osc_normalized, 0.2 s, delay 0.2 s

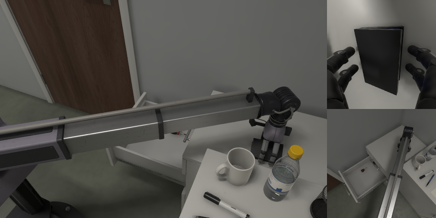R 895 571 626, 1 -9 -100, -7 99 -9, 90, tips 18 -53 147, 18 53 147, -18 54 147, -18 -53 147. Camera 811 -127 1485, -31 63 -71, 91 41 -4

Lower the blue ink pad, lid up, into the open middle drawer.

[0.000, 0.001, -0.019, 0.000, 0.000, 0.000, -0.43, 0.000, 0.000, 0.000, 0.000, 0.000, 0.000, 0.000, 0.000, 0.000, 0.000, 0.000, 0.000]
